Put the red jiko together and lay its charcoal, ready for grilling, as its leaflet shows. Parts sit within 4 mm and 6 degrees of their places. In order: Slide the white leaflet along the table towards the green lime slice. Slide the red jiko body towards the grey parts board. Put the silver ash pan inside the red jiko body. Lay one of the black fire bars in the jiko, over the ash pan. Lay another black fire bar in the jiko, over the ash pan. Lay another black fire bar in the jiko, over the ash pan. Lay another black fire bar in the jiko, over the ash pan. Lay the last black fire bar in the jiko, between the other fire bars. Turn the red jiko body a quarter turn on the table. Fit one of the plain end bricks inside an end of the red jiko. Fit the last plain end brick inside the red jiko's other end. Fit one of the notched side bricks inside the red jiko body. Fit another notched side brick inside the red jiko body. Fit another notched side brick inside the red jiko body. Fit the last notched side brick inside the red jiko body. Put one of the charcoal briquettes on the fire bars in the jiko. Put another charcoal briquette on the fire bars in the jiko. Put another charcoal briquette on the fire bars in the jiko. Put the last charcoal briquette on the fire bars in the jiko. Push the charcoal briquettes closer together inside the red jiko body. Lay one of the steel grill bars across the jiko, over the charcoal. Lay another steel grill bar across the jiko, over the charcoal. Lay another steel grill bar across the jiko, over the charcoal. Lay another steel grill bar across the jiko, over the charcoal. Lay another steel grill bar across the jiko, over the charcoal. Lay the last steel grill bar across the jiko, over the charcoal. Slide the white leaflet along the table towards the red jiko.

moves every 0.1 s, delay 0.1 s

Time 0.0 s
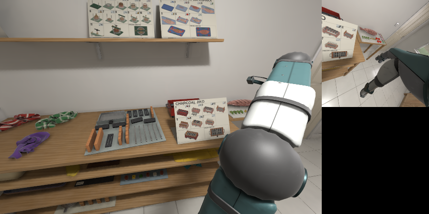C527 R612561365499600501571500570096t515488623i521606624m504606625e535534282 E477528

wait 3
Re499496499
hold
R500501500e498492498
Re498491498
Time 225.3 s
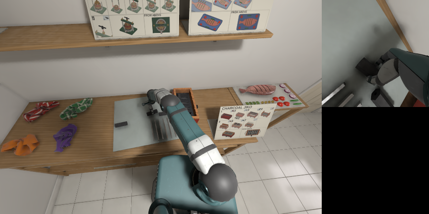C554 R478725400519587455465548580018t515523625i516571626m506543574e510611338 E507555

Rt500505499i500495499m500500499
Rt501510497i501489497m500500497
Rt501514496i502486496
Rt501513497m500500497
R500498500t501514497i502486497m500500497
R504489502500497499500m500500497
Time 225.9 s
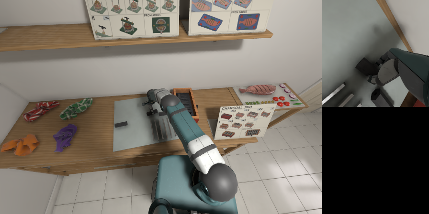C554 R478725400519587455465548580016t515525624i516569625m506544571e510611338 E507555

R510478505500491499500m500500497
R521468511500480497500m500500497
R532463515500470495500
R541460519500464494500m500500497
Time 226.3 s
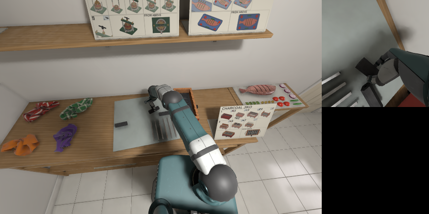C554 R484715404530587461452549572016t515525624i516569625m506544567e512605339 E507555

R545459520500463494500
R551461520499467495500
R556465518499472495500m500501498
R560471516499478496500
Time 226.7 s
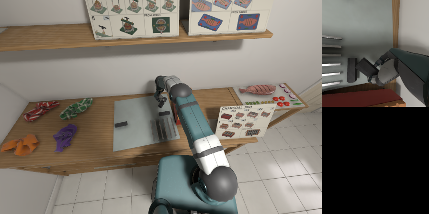C554 R504699412551584481427554542016t515525624i516569625m506544564e520595340 E507555

R562475516499482497500
R563477515498484497500
R563476515498485498500
R563476515499485498500
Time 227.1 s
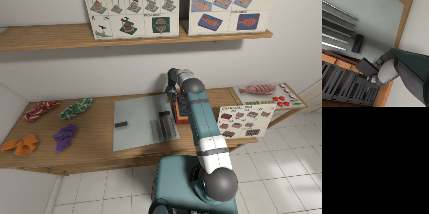C554 R530689419558581494421558521017t515525624i516569625m506545563e532589342 E507555

R563478515499485498500
R559489514499486498500
R551504512499488499500
R530521507499493499500
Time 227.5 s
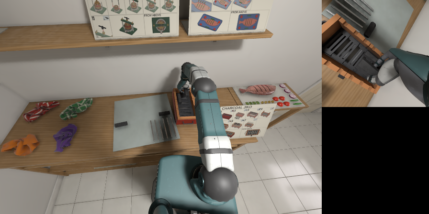C554 R555682426560580505420560504017t515525624i516569625m506545563e544589343 E507555

R511529503
R500522500
R499509500
hold
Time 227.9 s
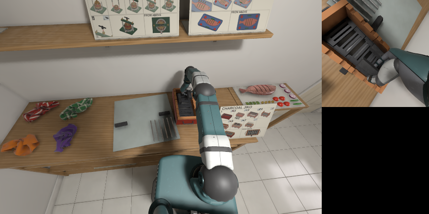C554 R560691427560579507420560500017t515525624i516569625m506545563e548599344 E507555

hold
R500513500
R500527500499501500500
R500533500
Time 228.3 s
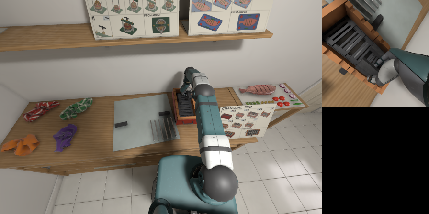C554 R560695427560579507420560501017t515525624i516569625m506545563e548600345 E507555

R500529501
R500522501500500500500
R500515501
R500507501
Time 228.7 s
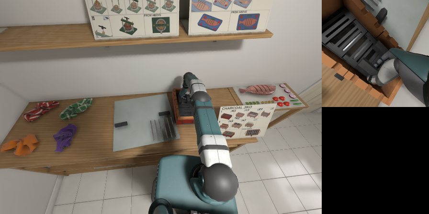C554 R560706427560580505420560501017t515525624i516569625m506545563e548613345 E507555

hold
hold
R500500500
hold
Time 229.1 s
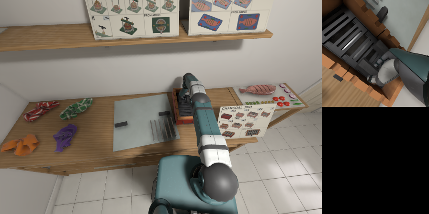C554 R560707427560580506420560501017t515525624i516569625m506545563e548616345 E507555

hold
Rt501510498i500489497
Rt500503499i500496499
Rt500499500i500501500
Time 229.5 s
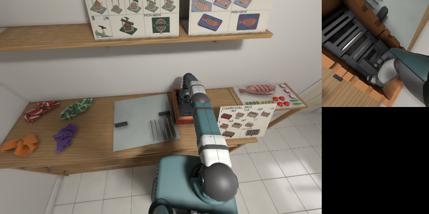C554 R560707427560580506420560501017t515525624i515569625m506545563e548616345 E507555

Rt500497500i501503500
Rt500496500i501504500
hold
hold
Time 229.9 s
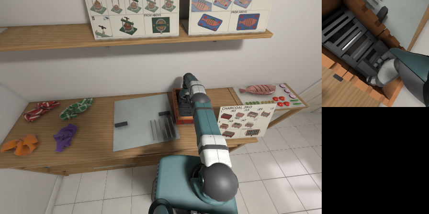C554 R560707427560580506420560501022t515521624i516572625m506545563e548616345 E507555

R500486500i500503500
R500470500
R499452500t500499500m500499503
R495446497499502500500i499500500m500499505
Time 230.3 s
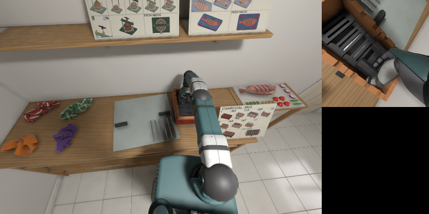C554 R560699427560580506420560501024t515520624i516575625m506545563e548610345 E507555

R478456492500509501500m500500506
R460476486501516501500m500500506
R447498482501520502500m500500506
R443512480501522502500
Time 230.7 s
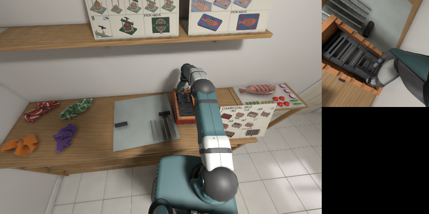C554 R549684423560580498421559513025t515519624i515575625m506544571e544591343 E507555

R442521480501523502500
R443523480501524503500m500500501
R446524478502527503500
R452526477502532504500
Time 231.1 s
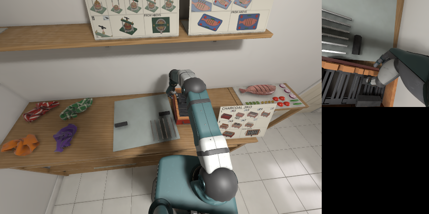C554 R525693414553582480428556540025t515519624i515575625m506544574e533588341 E507555

R465527478502536504500
R477527479501538505500
R485526480501538505500
R488525481502536505500
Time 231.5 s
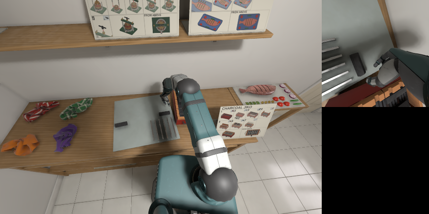C554 R511704405532586459453552572025t515519624i515575625m506543574e527588340 E507555

R490521483501530504500
R493516487501523504500
R496509493501513502500
hold
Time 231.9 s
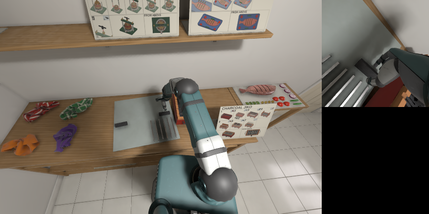C554 R507712398510587452482549585025t515519624i515575625m506543574e525588340 E507555

R500500500500501500500
hold
hold
R500509500t500498500i500501500
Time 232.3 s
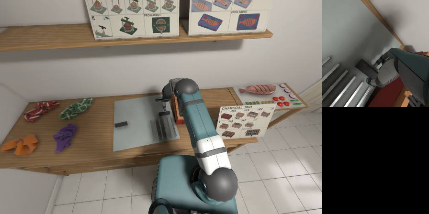C554 R506712398508588452483548586025t515519624i515575625m506543574e525588340 E507555

R500518500
R500525499
R500524500
R501520500
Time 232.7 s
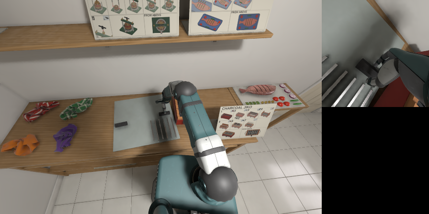C554 R506720398509587452483549586027t515518624i515576625m506544574e525593341 E507555

R501514500
hold
R500502500
hold
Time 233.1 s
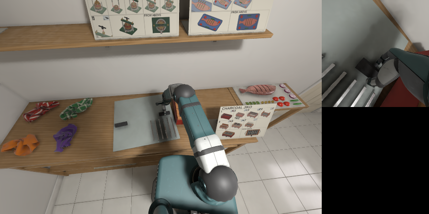C554 R507724398508588452483548586026t515518624i515575625m506544574e525598342 E507555

Ri499501500
Rt500505500i499496500
Ri500496500
Ri500496500
R500500500t500503500i500496500
Rt500503500i500496500
